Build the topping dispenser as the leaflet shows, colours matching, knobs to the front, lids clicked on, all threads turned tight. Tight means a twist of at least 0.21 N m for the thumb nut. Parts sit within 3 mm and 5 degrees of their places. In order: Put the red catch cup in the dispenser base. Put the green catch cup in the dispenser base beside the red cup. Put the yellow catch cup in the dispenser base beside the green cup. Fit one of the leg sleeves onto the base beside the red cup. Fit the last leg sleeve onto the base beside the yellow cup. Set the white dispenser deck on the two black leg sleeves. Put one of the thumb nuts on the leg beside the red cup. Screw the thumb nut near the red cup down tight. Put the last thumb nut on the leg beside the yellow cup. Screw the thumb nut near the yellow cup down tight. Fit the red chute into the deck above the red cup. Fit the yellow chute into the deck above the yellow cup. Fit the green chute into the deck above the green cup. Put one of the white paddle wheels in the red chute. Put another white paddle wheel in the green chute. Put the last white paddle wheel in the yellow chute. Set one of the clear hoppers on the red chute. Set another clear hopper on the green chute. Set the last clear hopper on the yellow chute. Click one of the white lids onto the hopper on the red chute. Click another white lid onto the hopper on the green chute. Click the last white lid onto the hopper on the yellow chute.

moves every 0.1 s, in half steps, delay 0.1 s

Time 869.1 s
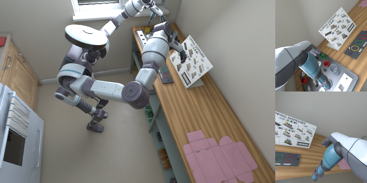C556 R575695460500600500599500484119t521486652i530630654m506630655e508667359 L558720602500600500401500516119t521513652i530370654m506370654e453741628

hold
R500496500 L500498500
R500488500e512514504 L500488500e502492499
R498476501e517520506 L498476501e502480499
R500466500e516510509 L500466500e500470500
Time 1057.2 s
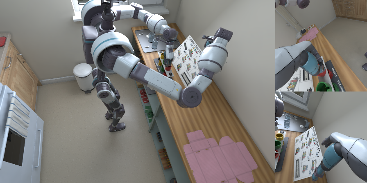C556 R643695483500600500534500594119t521486652i530630654m506630655e582682368 L577745494500600500478500598004t521459653i524424654m509445579e507695610

L494524502
L499522503
L503524501
L500528500
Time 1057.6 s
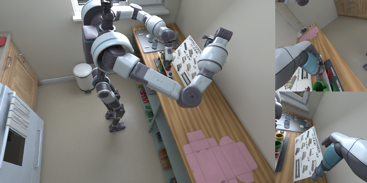C556 R642695483500600500534500594119t521486652i530630654m506630655e582682368 L577750495501600500476501597004t521459653i524424654m509445579e505698611

L499528498
L500524500502500499500
L500514500
L498506501
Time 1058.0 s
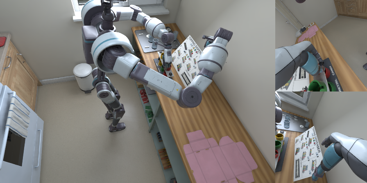C556 R643695483500600500534500594119t521486652i530630654m506630655e582682368 L577755494501600500476500597004t521459653i524424654m509445579e504700610

hold
L500500500
hold
hold
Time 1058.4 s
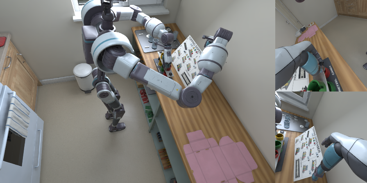C556 R642695483500600500534500594119t521486652i530630654m506630655e582682368 L577756494501600500476500597004t521459653i524424654m509445579e504701610

Lt503488497i502512497m500499499
Lt501496499i501504499m500499500
Lt500501500i500500499m500501500
Li500499500m500501501
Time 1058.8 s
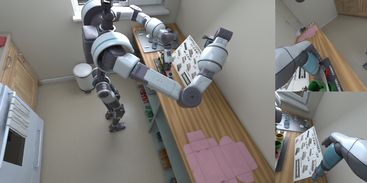C556 R642695483500600500534500594119t521486652i530630654m506630655e582682368 L577756494501600500476500597005t522460653i524423655m509444579e504701610

Lt500501500
Li500499500
Lt500503500i500498500
Lt500508500i499493500m500500502
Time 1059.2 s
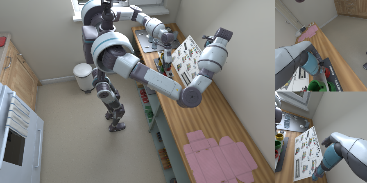C556 R642695483500600500534500594119t521486652i530630654m506630655e582682368 L577756494501600500476500597007t521461653i524422655m509445580e504701610

Lm500503505
Lt500504500i499497500m500501509
Lt500501500m500501509
Lm500498505
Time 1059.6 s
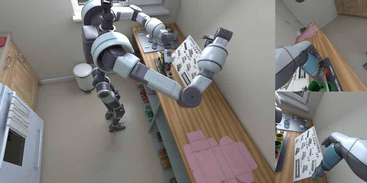C556 R642695483500600500534500594119t521486652i530630654m506630655e582682368 L577756494501600500476500597016t521468653i523416655m509447587e504701610

L503498501m500498504
L502484499m500499502
L500464500t500501500i500499500m500500503
L500442506e506466510
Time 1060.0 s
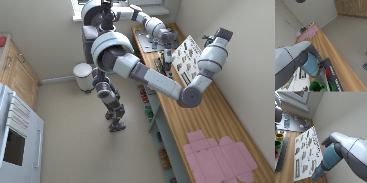C556 R643695483500600500534500594119t521486652i530630654m506630655e582682368 L577753494501600500476500597017t521468653i523416655m509446592e504700610

L498432518
L496442551
L494462584
L494484605
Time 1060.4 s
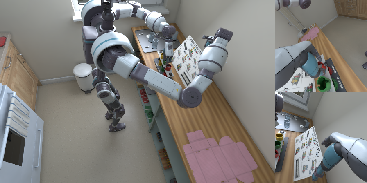C556 R643695483500600500534500594119t521486652i530630654m506630655e582682368 L577741502501600501476500597018t521469653i523415655m509446593e503693614

L493498610e431482544
L493508610501498502500e432484539
L494508607e434486534
L494510607e436488529
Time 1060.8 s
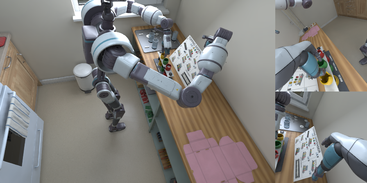C556 R642695483500600500534500594119t521486652i530630654m506630655e582682368 L575741525501600500475500597018t521469653i523415655m509446593e488689623

L493510608e439488526
L493510610e442488522
L493510610e447488518
L493510610e451488517
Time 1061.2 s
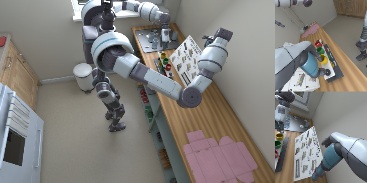C556 R642695483500600500534500594119t521486652i530630654m506630655e582682368 L574743548501600500475500597018t521469653i523415655m509446593e474687629

L493510608e456488515
L493510608e459490511
L494506607e465488509
L493508608e471490507
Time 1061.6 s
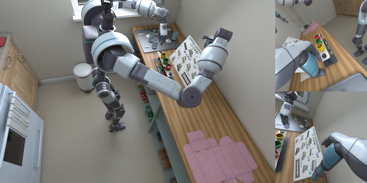C556 R643695483500600500534500594119t521486652i530630654m506630655e582682368 L572744571501600499475501597018t521469653i523415655m509446593e464685632

L491514609e475494508
L493510610503498501500e479494506
L495508609e484494504
L494508607e490494502
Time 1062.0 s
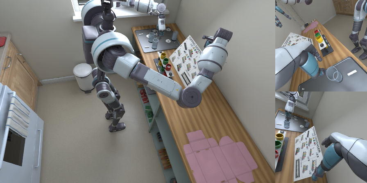C556 R642695483500600500534500594119t521486652i530630654m506630655e582682368 L570747594500600500474500597018t521469653i523415655m509446593e458683634

L492512606e496496501
L493514608e500498500
L493516608e506500500
L492522606e512504498
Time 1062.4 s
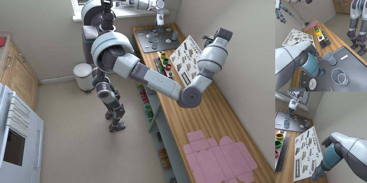C556 R642695483500600500534500594119t521486652i530630654m506630655e582682368 L569749617501600499474501597018t521469653i523415655m509446593e456682634

L493532604e519508495
L495542598
L495552592
L495572577
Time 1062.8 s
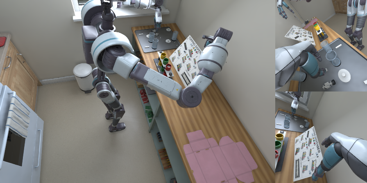C556 R642695483501600500534500594119t521486652i530630654m506630655e582681368 L568756639501600499474501597018t521469653i523415655m509446593e460684633

L497580559503498501500
L500574534
L499556515e520516490
L501530502
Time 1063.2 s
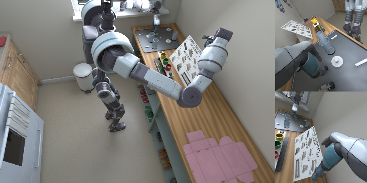C556 R643695483500600500534500594119t521486652i530630654m506630655e582682368 L567771650500600499473501596018t521469653i523415655m509446593e468691629

hold
hold
hold
L502518499
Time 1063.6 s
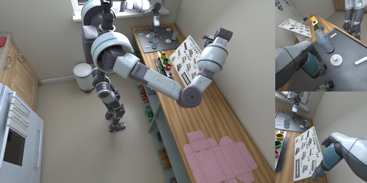C556 R642695483500600500534500594119t521486652i530630654m506630655e582681368 L567774650500600500473500596018t521469653i523415655m509446593e469692629

L500534500
L500542500
L500536500
L500522500
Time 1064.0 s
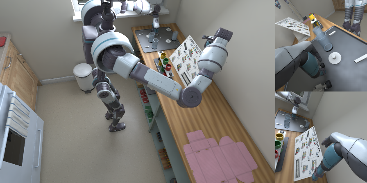C556 R643695483500600500534500594119t521486652i530630654m506630655e582682368 L567780650500600500473500596018t521469653i523415655m509446593e471694628

hold
hold
Lt500498500i500502500
Lt500495500i500505500
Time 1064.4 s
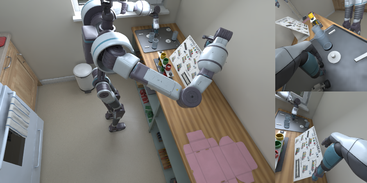C556 R642695483500600500534500594119t521486652i530630654m506630655e582681368 L567782650500600500473500596018t521469653i523415655m509446593e471696627

hold
Lt500496500i500505500
Lt500496500i500505500
Lt500496500i500505500
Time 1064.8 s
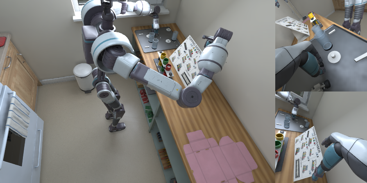C556 R643695483500600500534500594119t521486652i530630654m506630655e582681368 L567782650500600500473500596010t521464653i523420655m509446593e471696627

Lt500496500i501505500
Lt500499500
Lt501495498i501506498m500500499
Lt501488496i502512496m500500496
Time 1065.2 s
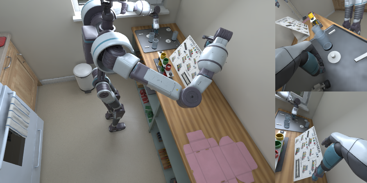C556 R642695483500600500534500594119t521486652i530630654m506630655e582681368 L567782650500600500473500596007t521462653i524424655m509446593e471696627

L500498500t502482495i503516494
L500484500m500500496
L501464497i502516495m500500496
L501440491m500500496
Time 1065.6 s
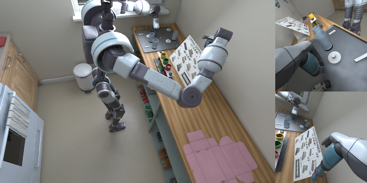C556 R643695483500600500534500594119t521486652i530630654m506630655e582681368 L567780650500600500473500596004t522460653i525425654m509446588e471695627

L502420482m500500496e471462520
L504414460e465458520
L503420437m500500496
L504432417498502501500
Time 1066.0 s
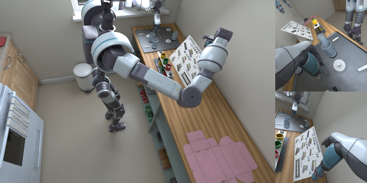C556 R642695483500600500534500594119t521486652i530630654m506630655e582682368 L567764644500600501473499596004t521460653i524425655m509446584e465688631

L504446406m500500496
L506458399
L506466395m500499498e481486507
L506474393497502499500
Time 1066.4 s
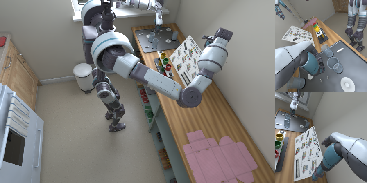C556 R642695483500600500534500594119t521486652i530630654m506630655e582682368 L568753624500600501474499597004t521460653i524425655m509446580e458684633

L505480391
L507484390
L507486390498502501500e508500499
L507486390e514500497
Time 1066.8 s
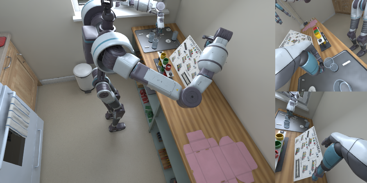C556 R642695483500600500534500594119t521486652i530630654m506630655e582682368 L569749601500600501475499597005t521460653i524425655m509445579e456683634

L507484390497502499500e518502495
L507484390e521506494
L505488391e528508494
L505488391498502501500e532508494
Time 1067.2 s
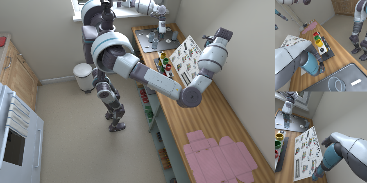C556 R642695483500600500534500594119t521486652i530630654m506630655e582681368 L570745578500600501476499597005t521460653i524425655m509445579e460683633

L505484391e538508492
L506484393e541510489
L507484392497502499500e545510485
L505484391e551510482
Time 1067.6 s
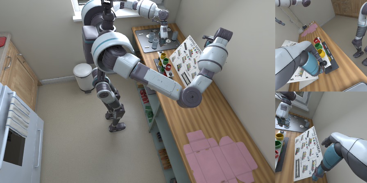C556 R643695483500600500534500594119t521486652i530630654m506630655e582682368 L571742555500600501477499597005t521460653i524425655m509445579e468685631

L505486391e555510481
L505488391e560512477
L507488392e563510474
L506500393498502501500e565514468
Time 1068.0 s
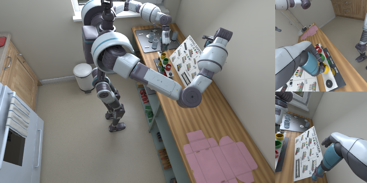C556 R642695483500600500534500594119t521486652i530630654m506630655e582682368 L573739531500600501478499598005t521460653i524425655m509445579e480687627

L503514398
L502528428499502498500
L501536463
L500526489
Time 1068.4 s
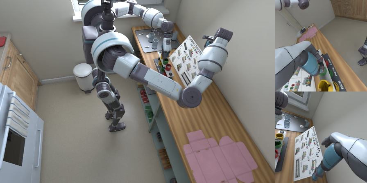C556 R643695483500600500534500594119t521486652i530630654m506630655e582682368 L574743513500600501479499598005t521460653i524425655m509445579e493691620

hold
hold
hold
L497508499499498498500
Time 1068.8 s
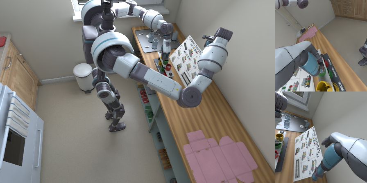C556 R642695483500600500534500594119t521486652i530630654m506630655e582681368 L573745512500600500479500598005t521460653i524425655m509445579e493693619

L496514500500494496500
L494518500
L496518500
L498524501
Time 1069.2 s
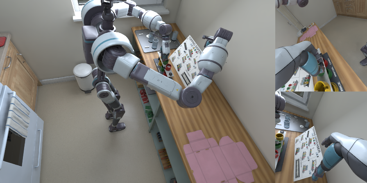C556 R642695483500600500534500594119t521486652i530630654m506630655e582682368 L573748512502600500477500597005t521460653i524425655m509445579e491694620

L500530500t504484495
L502530499
L500524500
L500514500
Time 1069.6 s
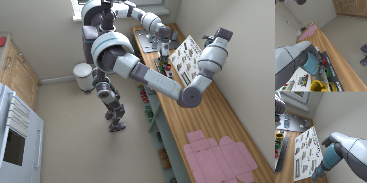C556 R643695483500600500534500594119t521486652i530630654m506630655e582682368 L573754512502600500477500597005t522460653i524425655m509445579e490697619

hold
hold
hold
hold
L503500501t502488497i502512496
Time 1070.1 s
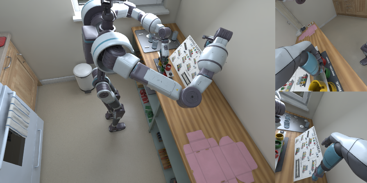C556 R642695483500600500534500594119t521486652i530630654m506630655e582682368 L573755512502600500477500597005t522460653i524425655m509445579e490698619

Lt501496499i501504499
Lt500501500i500499500
hold
Lt500501500
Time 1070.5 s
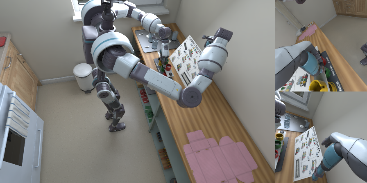C556 R642695483500600500534500594119t521486652i530630654m506630655e582682368 L573755512502600500477500597006t522461653i524424655m509445579e490698619

Li499500500
Lt500503500i499497500
Lt500507500i499492500m500500502
Lm500500505
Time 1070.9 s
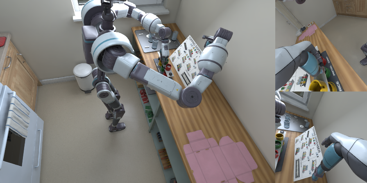C556 R642695483500600500534500594119t521486652i530630654m506630655e582682368 L573755512502600500477500597009t522463653i523422655m509445579e490698619

Lt500503500m500501505
Li500499500m500501509
Lm500500506
L500498500m500499505
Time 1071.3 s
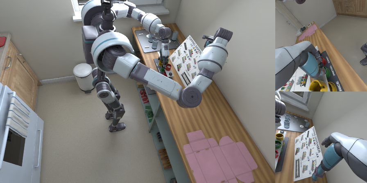C556 R642695483500600500534500594119t521486652i530630654m506630655e582682368 L573755512502600500477500597017t521468653i523415655m509446585e490698619

L500484500m500500503e505486502
L500464500t500501500i500499500m499500503
L501440508
L500428522501500502500m500500502
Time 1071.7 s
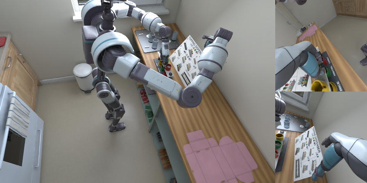C556 R643695483500600500534500594119t521486652i530630654m506630655e582682368 L573751513502600500477500597017t521468653i523415655m509446591e491695620

L496442557503500501500
L494466590503498501500
L491490611503498503500e438472535
L493502614503500503500e439474530
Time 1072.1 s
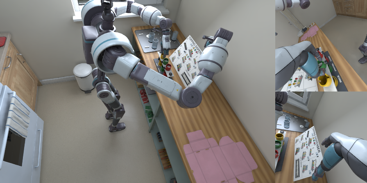C556 R643695483500600500534500594119t521486652i530630654m506630655e582682368 L573740523502600502476499597018t521469653i523414655m509446593e485689624

L493510614505500502500
L494510612
L493512610505500502500
L494510612
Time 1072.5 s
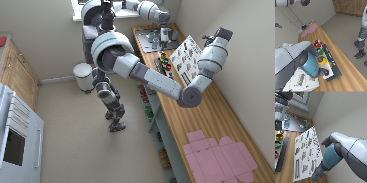C556 R642695483500600500534500594119t521486652i530630654m506630655e582681368 L571741548501600504476496597018t521469653i523414655m509446593e472685630

L493510614505500502500e456482515
L493510614505498502500e462480513
L494510612e467486509
L494510612504498500500e471490507
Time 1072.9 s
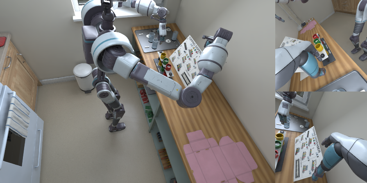C556 R642695483500600500534500594119t521486652i530630654m506630655e582682368 L569743572500600506476494597018t521469653i523414655m509446593e462682633

L492510612505500502500e477490507
L494512612505500502500e482492505
L494510612505500502500e486492503
L494508612505498502500
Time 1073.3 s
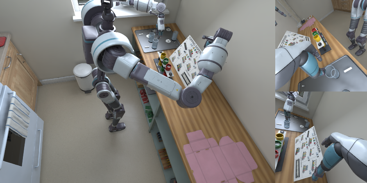C556 R642696483500600500534500594119t521486652i530630654m506630655e582682368 L568745596499600508475492597018t521469653i523414655m509446593e456680634

L493512610505498502500
L493512610
L494514612505500502500
L492518612507500502500e513496499
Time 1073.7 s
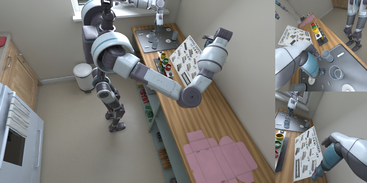C556 R642695483500600500534500594119t521486652i530630654m506630655e582682368 L566747620498599510475490596018t521469653i523414655m509446593e455680635

L493524608e516498498
L492530606507500502500e522504496
L493544604e531512492
L493554599505498502500
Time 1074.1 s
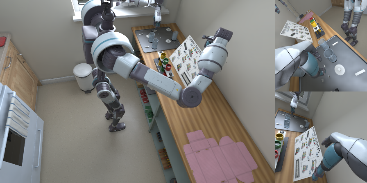C556 R642695483500600500534500594119t521486652i530630654m506630655e582681368 L565752643497599513475487596018t521469653i523414655m509446593e458680634

L495570586505498502500
L494580569507500502500
L496574545
L498556522
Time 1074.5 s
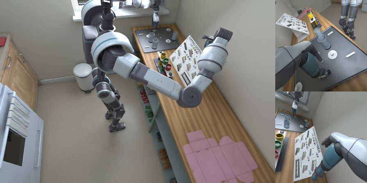C556 R643695483500600500534500594119t521486652i530630654m506630655e582682368 L563766662496599515474485595018t521469653i523414655m509446593e467686631

L500530506504500500500
hold
hold
hold
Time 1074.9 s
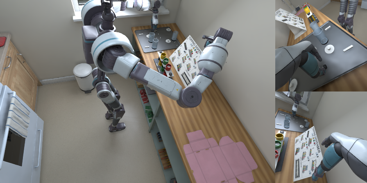C556 R642695483500600500534500594119t521486652i530630654m506630655e582681368 L563774665495599516474483595018t521469653i523414655m509446593e470689630

L500518504
L498534507
L498544507
L500538506e517510493
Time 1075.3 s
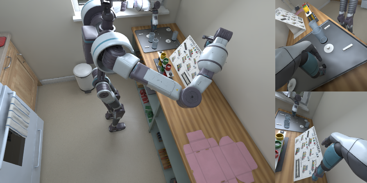C556 R642695483500600500534500594119t521486652i530630654m506630655e582682368 L562777666495598517474483595018t521469653i523414655m509446593e471690629

L500524504
hold
hold
Lt500499500i500502500
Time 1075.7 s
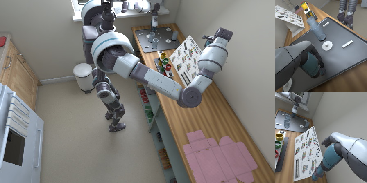C556 R642695483500600500534500594119t521486652i530630654m506630655e582682368 L562782667495599517474483595018t521469653i523415655m509446593e473692628

Lt500495500i500506500
hold
Lt500496500i501506500
Lt500496500i501506500
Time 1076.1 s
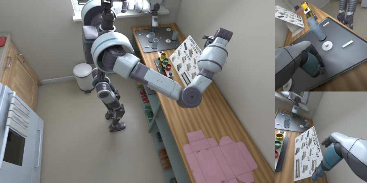C556 R642695483500600500534500594119t521486652i530630654m506630655e582682368 L562782667495599517474483595011t521465653i523420655m509446593e473692628

Li501506500
Lt500496500i501505500
Lt500498499i500503499
Lt500491498i501509497m500500497
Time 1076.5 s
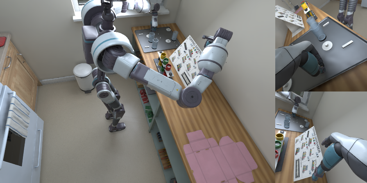C556 R642695483500600500534500594119t521486652i530630654m506630655e582682368 L562782667495598517474483595007t522463653i524425656m509446593e473692628

Lt501485495i502515494m500501496
L500496500t502483495i503516494
L500484500t502482495i503516495m500500496
L501466497m500500496
